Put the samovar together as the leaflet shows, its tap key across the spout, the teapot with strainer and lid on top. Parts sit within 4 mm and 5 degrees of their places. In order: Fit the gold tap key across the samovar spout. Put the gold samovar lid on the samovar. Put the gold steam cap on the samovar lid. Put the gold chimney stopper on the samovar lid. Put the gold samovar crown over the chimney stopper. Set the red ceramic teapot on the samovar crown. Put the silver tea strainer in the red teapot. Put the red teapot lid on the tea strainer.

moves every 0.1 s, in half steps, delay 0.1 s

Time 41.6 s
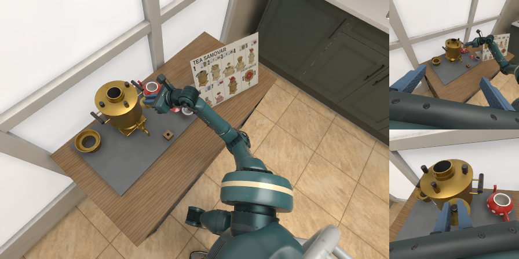C565 R463674361421556525531501595014e562690320 L461601218485548587599513510110e467629118

R423446508e432454545
R435470509500498502500e444468526
R453490508
R476500504
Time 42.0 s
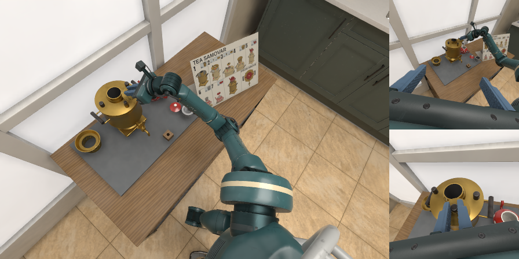C565 R447664363421556523528501596014e547679331 L461601218485548587599513510110e467629118

hold
hold
hold
R484500505
R463500509500498498500
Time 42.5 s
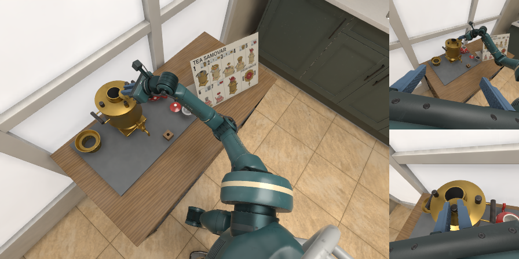C565 R446664363420556523528501596014e546679331 L461601218485548587599513510110e467629118

R451500512
R447502514
R455504511
R469506508
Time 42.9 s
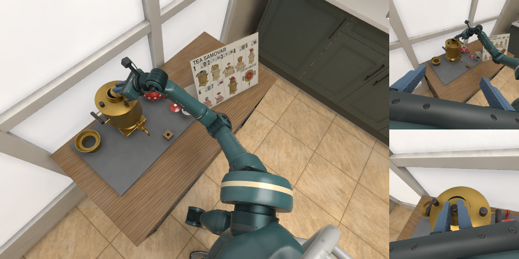C565 R437664366421557522528501596014e538675332 L461601218485548587599513510110e467629118

R484510505
R494514502
R500514500
R500516500
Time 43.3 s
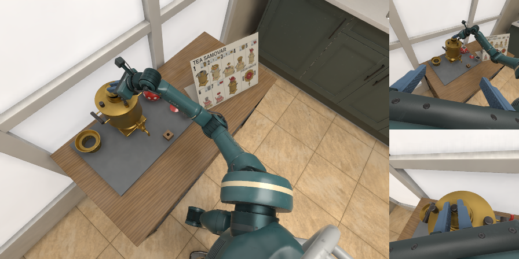C565 R432666367421557522528501596014e535675332 L461601218485548587599513510110e467629118

R500516500
R500516500
hold
hold
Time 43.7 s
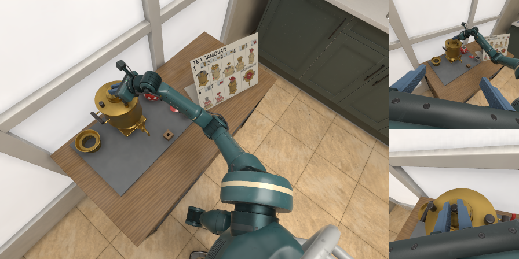C565 R432670367421557522528501596014e536676331 L461601218485548587599513510110e467629118

hold
R500502500500500498516
hold
hold
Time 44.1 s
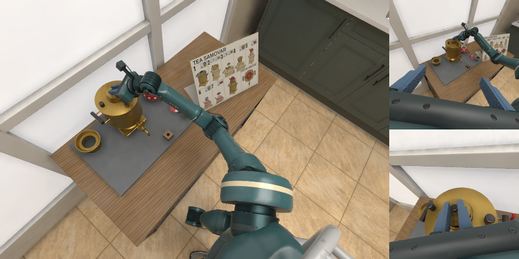C565 R432670367421557522528501596024e536676331 L461601218485548587599513510110e467629118

hold
hold
hold
R508494497
R521484494e512504499
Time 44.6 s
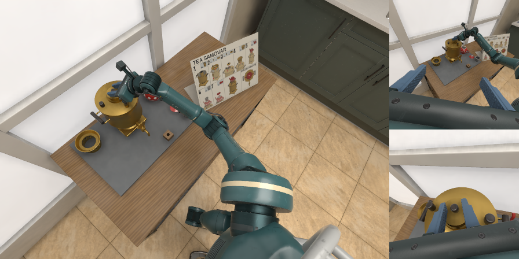C565 R432670367421557522528501596030e536676331 L461601218485548587599513510110e467629118

R533476482
R541470467500498502500
R538470445500496502540
R530478420500496500540
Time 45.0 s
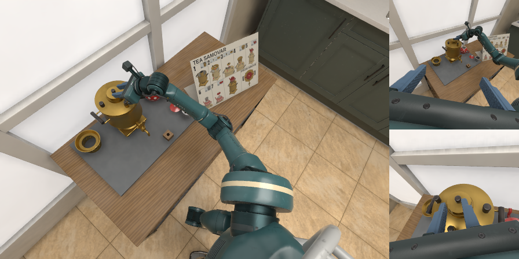C565 R440664362420556522527501596030e541677331 L461601218485548587599513510110e467629118

R517488403500494500540
R504500396500492500540e497522484
R492516397500492498540e488526479
R481530402498490498540
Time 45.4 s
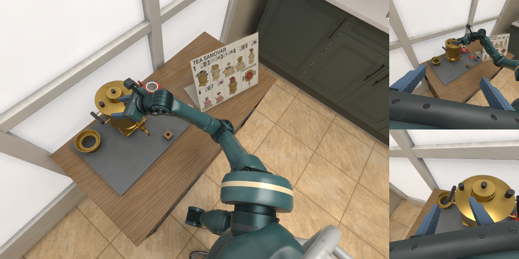C565 R442663341420557519523500597064e544681329 L461601218485548587599513510110e467629118

R471544412498490498534
R462558425500492498500
R456570443500494498500
R453580460
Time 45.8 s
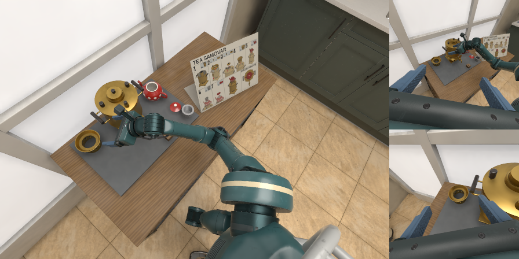C565 R435674323420558514517500599100e540687323 L461601218485548587599513510110e467629118

R450586478500496500500
R450590492
R452590504
R453592512500502502500
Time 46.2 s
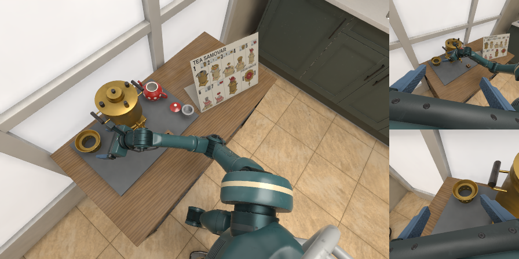C565 R424693319420559512514500599102e537692316 L461601218485548587599513510110e467629118

R454590523500504502500
R458588531500504502500
R459586535500506504500
R461584537502506504500
